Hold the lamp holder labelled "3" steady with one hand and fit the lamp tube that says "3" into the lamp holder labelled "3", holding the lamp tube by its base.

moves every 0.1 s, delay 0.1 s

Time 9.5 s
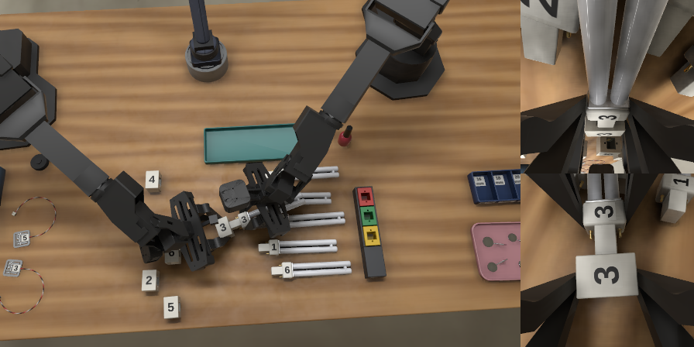C570 R480724300550584520531503405039 L491719302451584475540496408031

hold
R495508499500499502500
L490495503499502501500
hold
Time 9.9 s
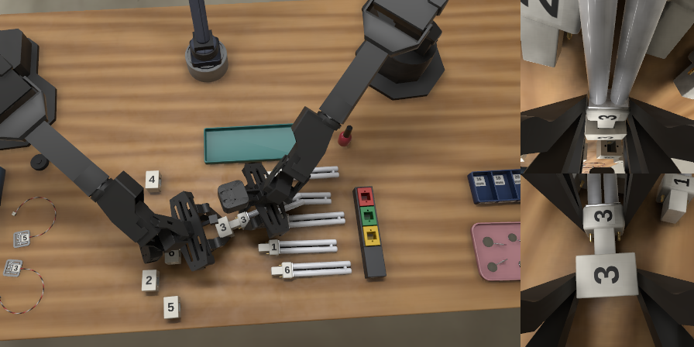C570 R480724300550584520532503405039 L491720302452584476540496408031

hold
L492485499496501505500
L493477496494500509500
L491480495
L489484494
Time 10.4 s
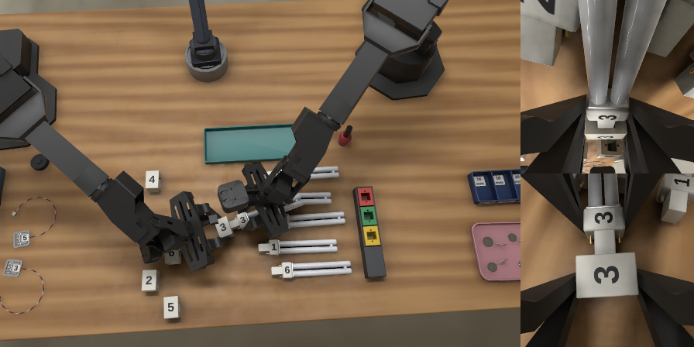C570 R480724300550584520532503405039 L490720302451583475539496408031

L489485495497499504500
L488486495
hold
hold
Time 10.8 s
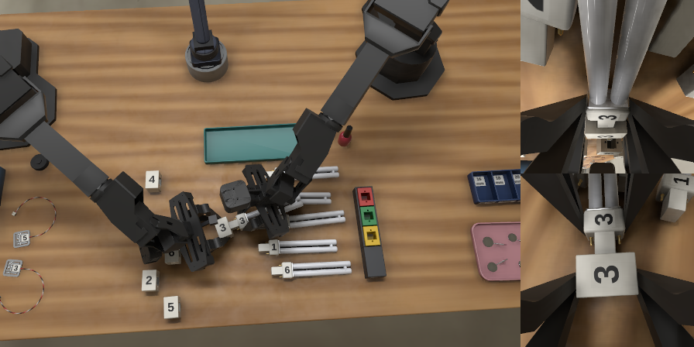C570 R480724299550584520532503405039 L490720302449582474540496408031

hold
R500505503500499501500 L486487495499501501500
R503502505500498500500 L483488493501500499500
R507498508 L480488493
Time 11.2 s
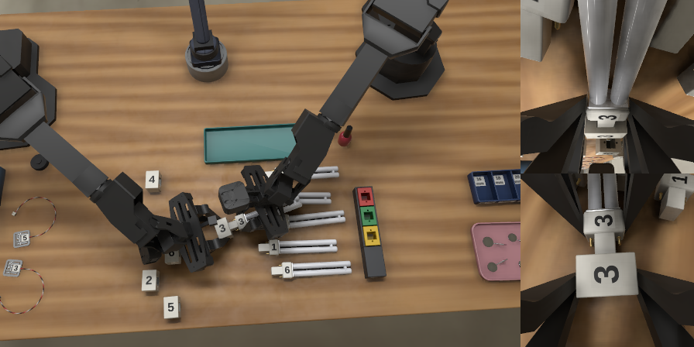C570 R480724299550584519532503405039 L489720301449582475540497408031

R511494512499497498500 L479486493
R514491514499497497500 L480485494497501502500
R517489517499496496500 L481484495496501504500
R518488517 L483483496
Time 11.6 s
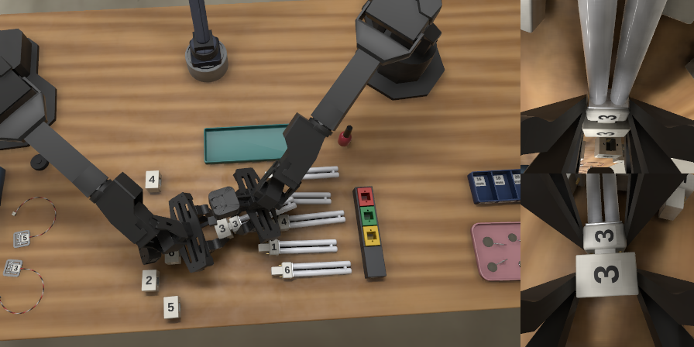C570 R480724299550584519531503405039 L486720300452584477540498408031

L484483496
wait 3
R522484520499496495500 L482481497
R525481523499496494500 L480479497495501505500
R526480524 L480479497
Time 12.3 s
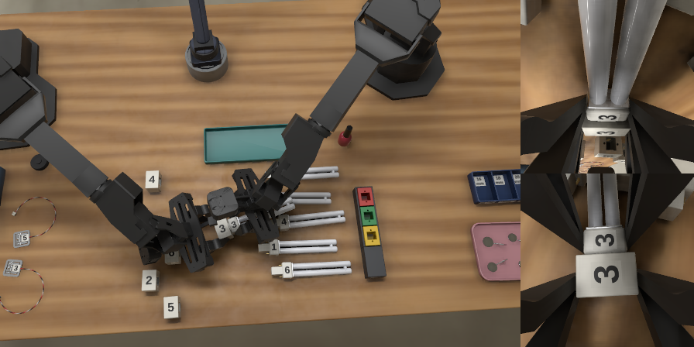C570 R480724299550584519532503405039 L486720300451584477540498408031

L480479498
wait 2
R514492515500497500500 L488486498496500506500
R504502505499499504500 L496492498
R499508501499499508500 L501496499
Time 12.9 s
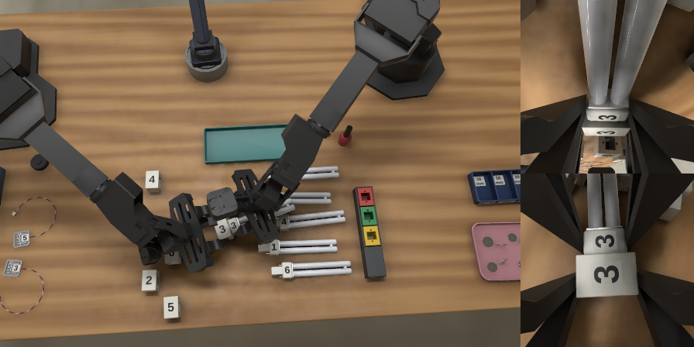C570 R480724298550585518532502405039 L486720299451584476540497408031

R495511498499500508500 L505498500497499505500
R494511498499499507500 L505498501
R494511498 L505497501499500502500
hold
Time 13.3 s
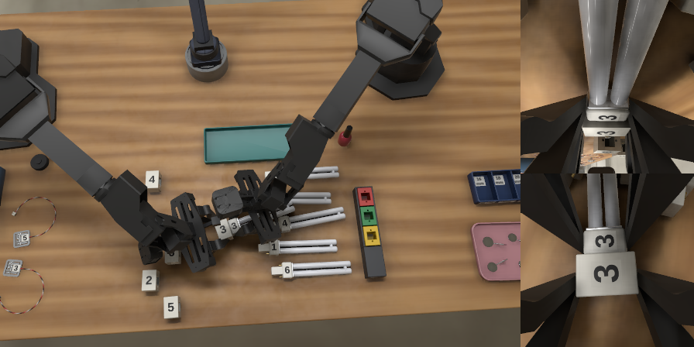C570 R480724298545588517532502405039 L486721299447581474541497409031

hold
R499500497500500500512 L502493499499500500512
R503491497499500498500 L499490497498500501500
R505483498 L497485496
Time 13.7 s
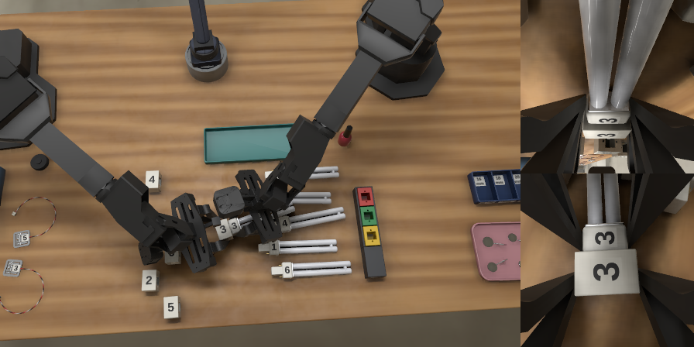C570 R479725298544588517531503405049 L486721299447581474540497409040

R506478499498500497500 L496480496
R506469498497500496500 L495469494496499503500
R506457495495500494500 L494456492495500504500
R503440494 L496440493494500505500
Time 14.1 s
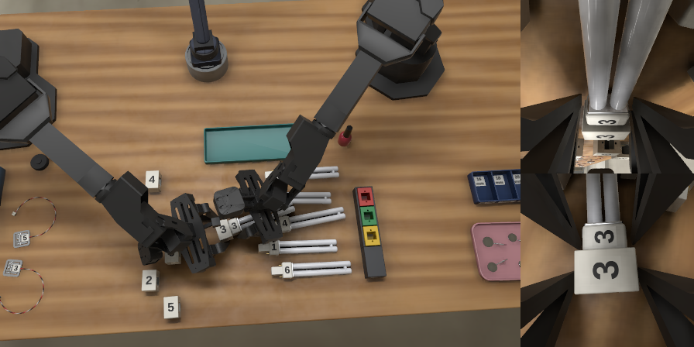C570 R479725298544588518531504405051 L487721299448581474541497409043

R499421492 L501424495
R490409490 L511416500495500504500
R480405487 L521416506
R470411486496500496500 L529419510
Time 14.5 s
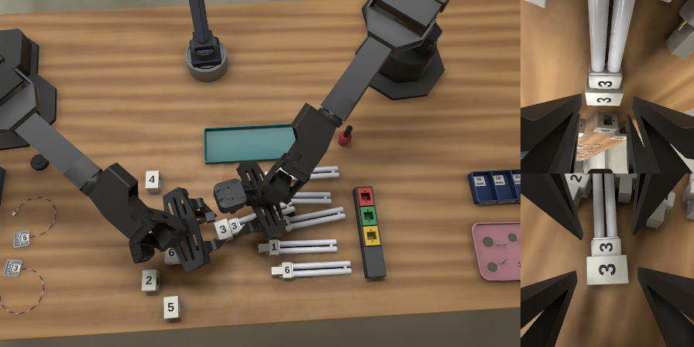C570 R477712297544588517532503405051 L488709300447581474541497409043

R465421486 L533426513
R471438490 L526441511
R482455494497499497500 L516457507497499502500
R491468498497499497500
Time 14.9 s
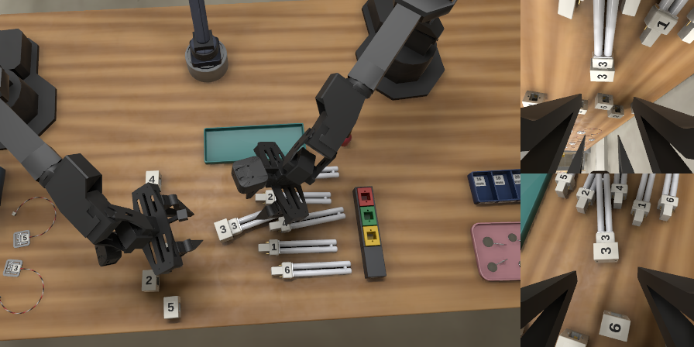C570 R468697294545588517532502405051 L496694303447580473541497409043

L504476501
L502477500
hold
hold
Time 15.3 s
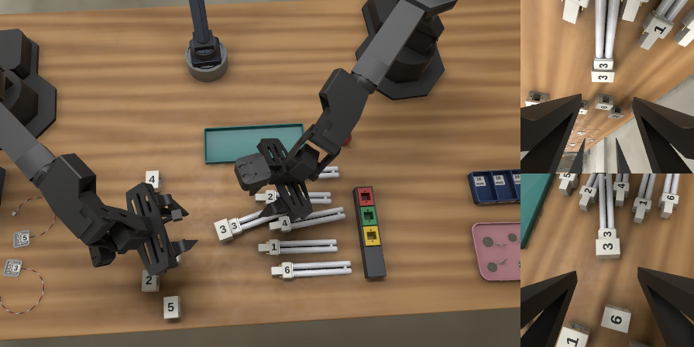C570 R467696294544588518532503405051 L497693304448581474541497409043

hold
R500474499
hold
hold
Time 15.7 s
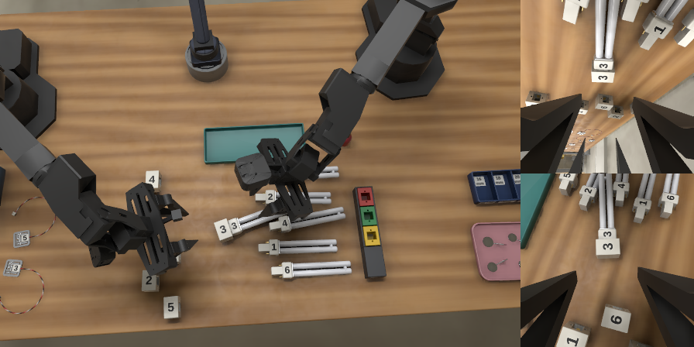C570 R467696294544588518532503405051 L497693304448581474541497409043

hold
hold
hold
hold
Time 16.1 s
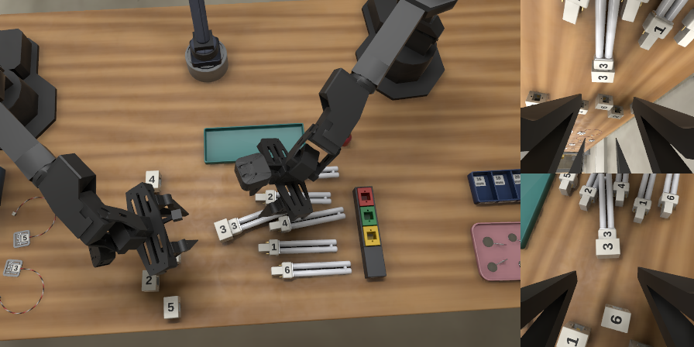C570 R467696294544588518532503405051 L497693304448581474541497409043

done
